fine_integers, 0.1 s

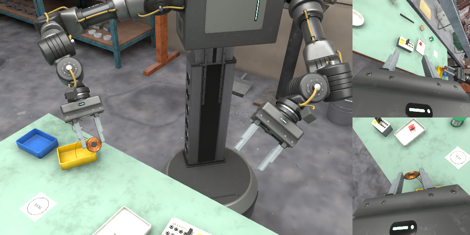R 465 -511 115, 66 20 -72, 26 -96 -3, 42. L 682 -135 199, 40 -74 -54, -56 -66 50, 60. Camera 1167 -399 715, -78 14 -61, 18 98 0
46539,-51051,11503,-27817,-3577,-11049,4169,68184,-13547,19854,22023,-4892,8162,5962

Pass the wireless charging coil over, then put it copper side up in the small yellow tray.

43349,-54997,10171,-28730,-2504,-10417,3589,68211,-13571,19918,22020,-4908,8178,5962
